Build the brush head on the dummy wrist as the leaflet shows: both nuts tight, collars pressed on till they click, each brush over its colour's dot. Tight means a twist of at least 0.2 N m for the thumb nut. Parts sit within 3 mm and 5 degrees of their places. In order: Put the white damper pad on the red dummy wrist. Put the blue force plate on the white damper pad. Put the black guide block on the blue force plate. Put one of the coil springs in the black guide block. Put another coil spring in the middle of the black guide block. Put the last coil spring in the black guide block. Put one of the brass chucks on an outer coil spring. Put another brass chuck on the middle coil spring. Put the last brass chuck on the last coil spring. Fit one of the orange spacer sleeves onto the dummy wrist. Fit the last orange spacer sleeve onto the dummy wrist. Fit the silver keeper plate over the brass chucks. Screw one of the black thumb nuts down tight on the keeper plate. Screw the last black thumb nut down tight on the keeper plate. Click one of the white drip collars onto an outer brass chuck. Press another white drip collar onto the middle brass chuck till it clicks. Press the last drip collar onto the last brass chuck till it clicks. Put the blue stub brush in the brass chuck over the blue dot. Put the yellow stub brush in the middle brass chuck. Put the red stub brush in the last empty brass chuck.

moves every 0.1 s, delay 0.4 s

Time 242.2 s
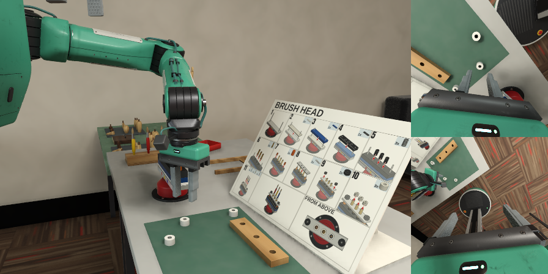C513 R460484360499600500496500400110e455470278 L486581424499600500418499557036e468501511

hold
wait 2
L499508500500499499500
L498517501
L498522501
L499520500e500509495
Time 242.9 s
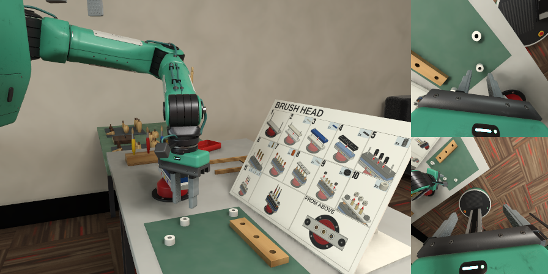C513 R460484360499600500496500400110e455470278 L486583424499600500417499556036e468502511

L499516500e501505495
L499512500e500506497
L499506500
hold
hold
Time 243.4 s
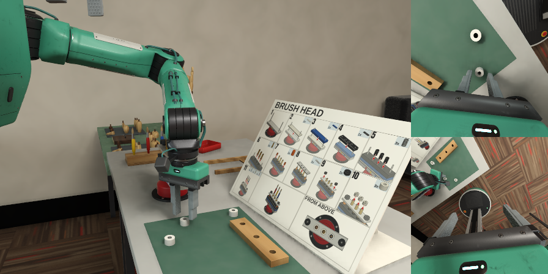C513 R460484360499600500496500400110e455470278 L486592424499600500417500556036e467506510

L499499500500500500464
hold
hold
hold
hold
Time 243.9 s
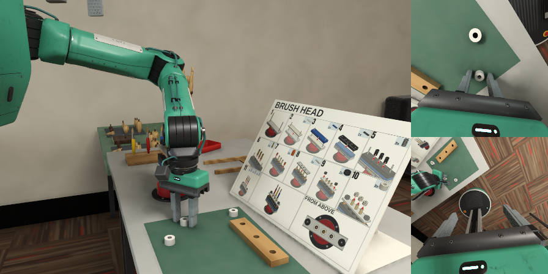C513 R460484360499600500496500400110e455470278 L486595424499600500417500556032e467507509

hold
L499486500499497500500
L499471500498494501500
L498457501497491502500
L497449502497488502500
L497442504497486502500e496473516
L496442506496485502500e494472517
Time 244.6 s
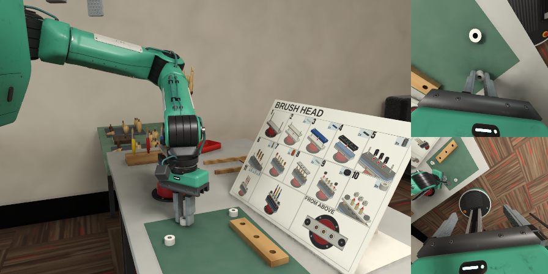C513 R460484360499600500496500400110e455470278 L486593424499600499416500554020e467507510

L496444509496485502500e491474520
L495446514496486502500
L493447521496486502500
L491452527496486501500
L489463537496486501500
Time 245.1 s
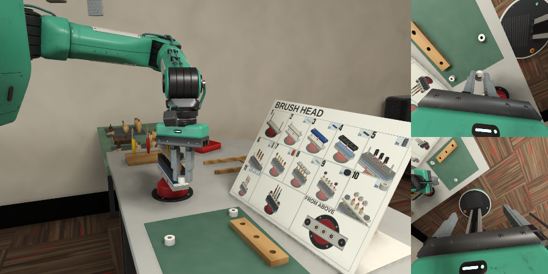C513 R460484360499600500496500400110e455470278 L485563426498600492405500531020e463492520

L488475545496486501500
L487491551496486501500e451498544
L486503554496485500500e443500543
L486512554496485500500
L486516551496486500500
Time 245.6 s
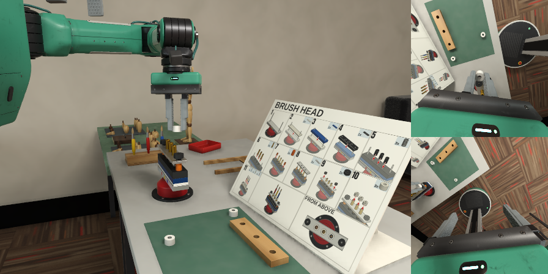C513 R460484360499600500496500400110e455470278 L481539440499599484400500505020e447484539

L488522547496486499500
L490526541497487499500
L493526527498490499500
L496522512499494499500
L499514503500497500500
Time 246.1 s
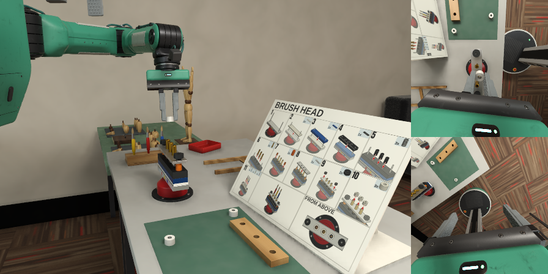C513 R459484360499600500496500400110e455470278 L473543468504597476402499478020e414486558

L500505499500499500500
L499500499
hold
L498499499
hold
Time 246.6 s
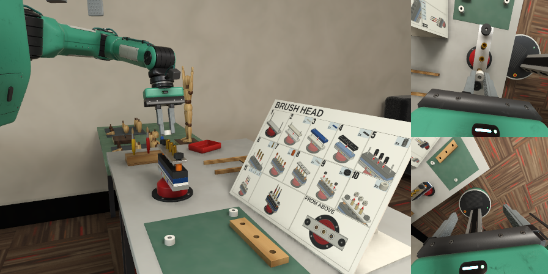C513 R460484360499600500496500400110e455470278 L471554478509596474406499466020e405487561

hold
hold
L499501499
L498504499
L498504499
L499503499
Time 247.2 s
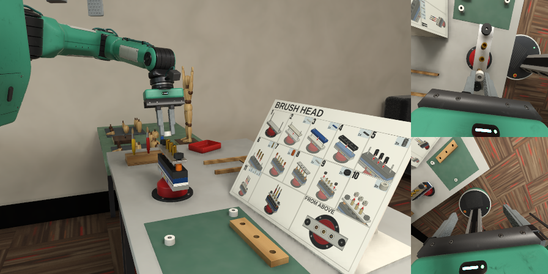C513 R460484360499600500496500400110e455470278 L471554478509596474406499466020e405487561

L500502498
L500501497
L500500497
L500500497
hold
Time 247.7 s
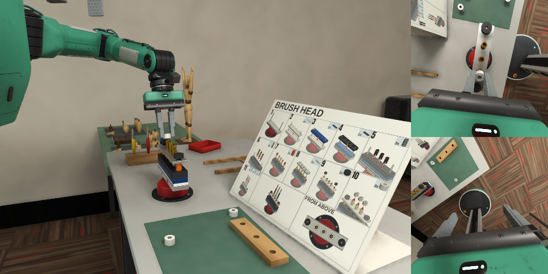C513 R460484360499600500496500400110e455470278 L471556478509596474406499466020e405488561

L499501498502500501500
L499501499507500502500
L499501499511499504500
L499501500513499504500
L499500500513500504500e529498489
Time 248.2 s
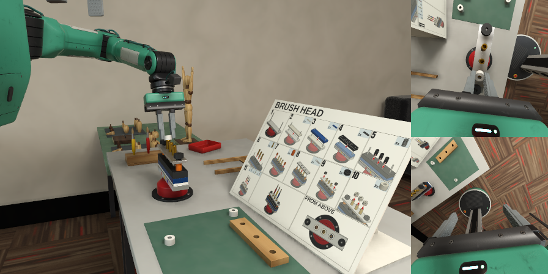C513 R460484360499600500496500400110e455470278 L471557477509596474406499466020e407488561

L499499500508500503500
L499499499503500501500
hold
hold
L499501500501500501500
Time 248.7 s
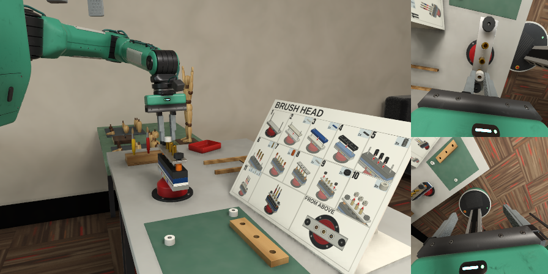C513 R460484360499600500496500400110e455470278 L471558477502600492406499465020e418488557

L499503499503500501500
L499504499504500501500
L499503499503500501500
L499503499
hold
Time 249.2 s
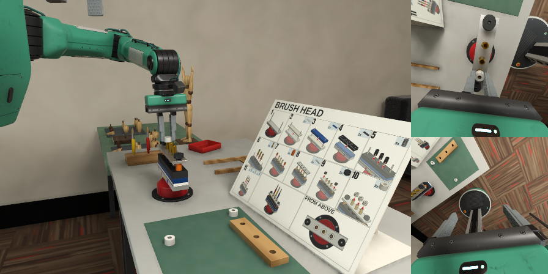C513 R459484360499600500496500400110e455470278 L471558477500600496406499465020e421488556

L499503499500500500500
hold
L499502499
L499500499
L498497499
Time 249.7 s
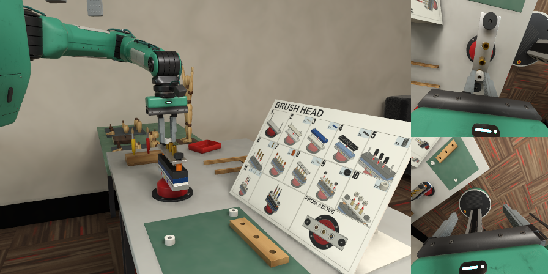C513 R459484360499600500496500400110e455470278 L471559477499600500406499465020e423488555

L498496499
L499495499
L499495499
L499496499
hold
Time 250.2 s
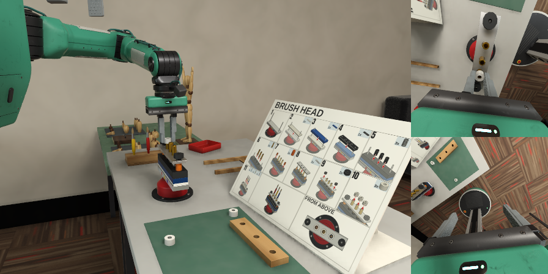C513 R460484360499600500496500400110e455470278 L471559477499600500406499465020e423488555

L499498499
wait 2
L499500499
L499502499
L499504499
L499504499
L499503499
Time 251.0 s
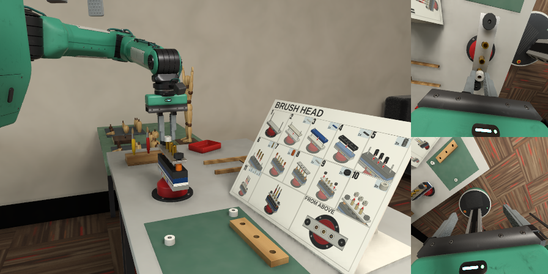C513 R460484360499600500496500400110e455470278 L471558477499600500406499465020e422488555

hold
L499502499
hold
hold
L500502499500500500516
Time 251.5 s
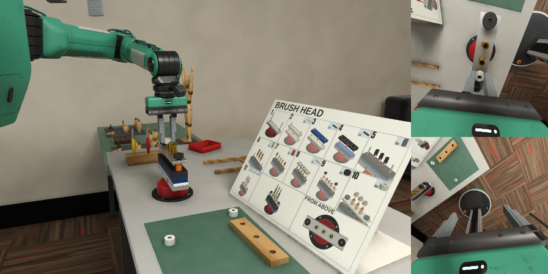C513 R460484360499600500496500400110e455470278 L471559477499600500406499465020e423489555

hold
hold
hold
hold
hold
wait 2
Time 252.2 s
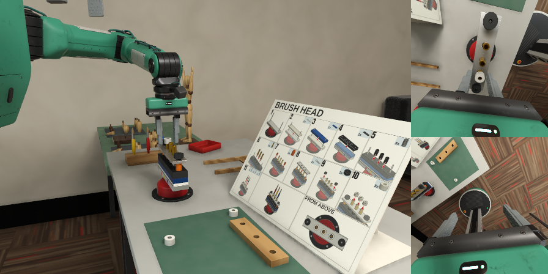C513 R460484360499600500496500400110e455470278 L471560477499600500406499465036e423489555

L499487498
L499476493
L500475477
L502482460
L504493450
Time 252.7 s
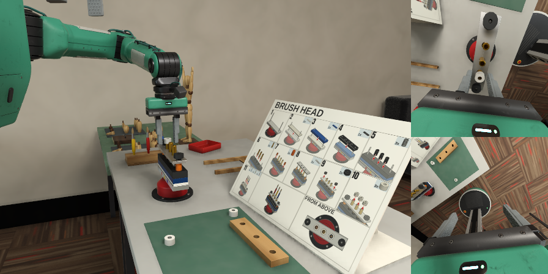C513 R460484360499600500496500400110e455470278 L471559477499600500406499465036e423489555

L505503446e551504464
L504510446e548507462
L503513447e544510460
L503515448e541512456
L504516448e537512456
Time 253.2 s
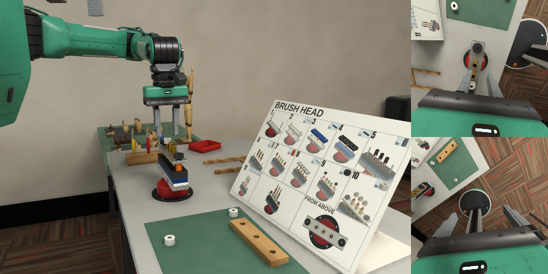C513 R460484360499600500496500400110e455470278 L473551460499600500406499465036e436488548

L504517448e533515454
L504519450e528516455
L503523451e525516453
L503526454
L503531459
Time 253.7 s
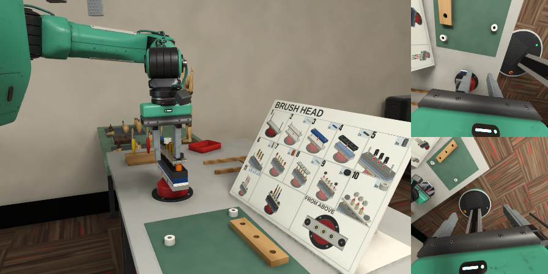C513 R460484360499600500496500400110e455470278 L476559432499600500406499465036e460492525

L502534467
L501531481
L500523493
L500513499
hold
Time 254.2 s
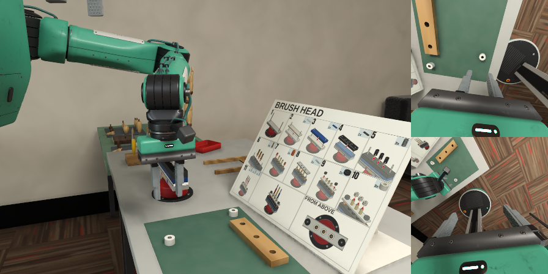C513 R460484360499600500496500400110e455470278 L478573408499600501406499465036e473502501

L500501501
hold
hold
hold
hold
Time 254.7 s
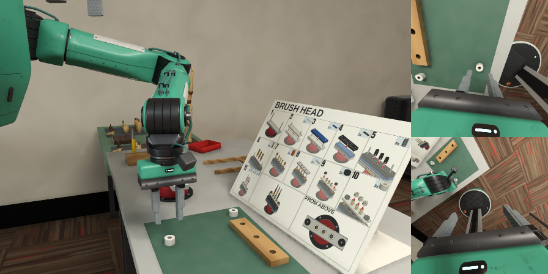C513 R460484360499600500496500400110e455470278 L479582404499600500406499465036e473509495

hold
hold
L499499501
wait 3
L499508500
L499518500499501500500
L498522500
L499521500
L499517500
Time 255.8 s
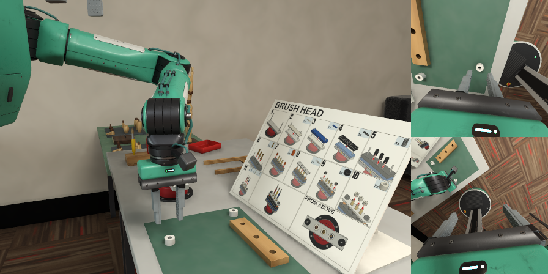C513 R460484360499600500496500400110e455470278 L479583404499600500406499465036e473509495

L499511501e499504497
L499505501e500500498
hold
hold
L499499500500500500464
